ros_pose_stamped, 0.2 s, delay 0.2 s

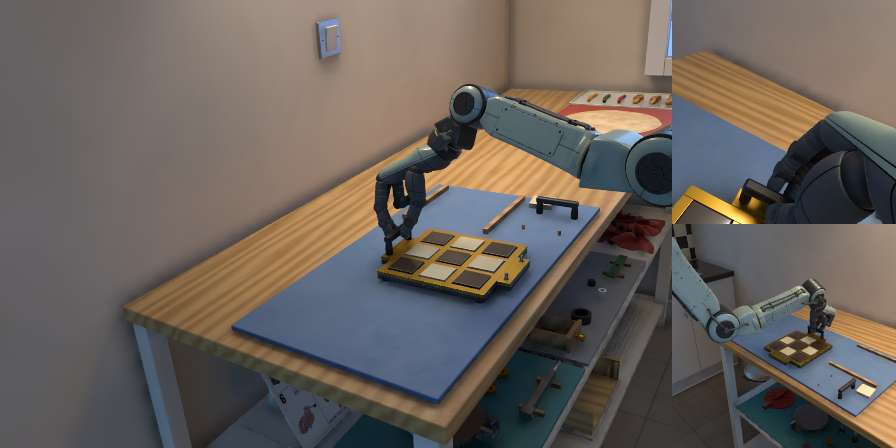R 709 -41 71, -1 25 -97, 100 3 0, 8, tips 19 42 148, 31 69 150, 8 69 150, -13 51 68. Camera 101 884 559, 58 -71 -39, -79 -60 -9
pose: {position: {x: 0.7093, y: -0.0412, z: 0.0713}, orientation: {x: -0.689, y: -0.714, z: -0.087, w: 0.092}}
gripper: {position: 0.0083}
thumb: {thumb_x: 0.0195, thumb_y: 0.0418, thumb_z: 0.1483}
index: {index_x: 0.0311, index_y: 0.0690, index_z: 0.1499}
middle: {middle_x: 0.0079, middle_y: 0.0694, middle_z: 0.1497}
ring: {ring_x: -0.0134, ring_y: 0.0513, ring_z: 0.0677}

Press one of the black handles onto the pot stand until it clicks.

pose: {position: {x: 0.7085, y: -0.0411, z: 0.0641}, orientation: {x: -0.689, y: -0.714, z: -0.087, w: 0.091}}
gripper: {position: 0.0000}
thumb: {thumb_x: 0.0265, thumb_y: 0.0868, thumb_z: 0.1243}
index: {index_x: 0.0261, index_y: 0.0450, index_z: 0.1389}
middle: {middle_x: 0.0060, middle_y: 0.0473, middle_z: 0.1376}
ring: {ring_x: -0.0134, ring_y: 0.0505, ring_z: 0.0681}
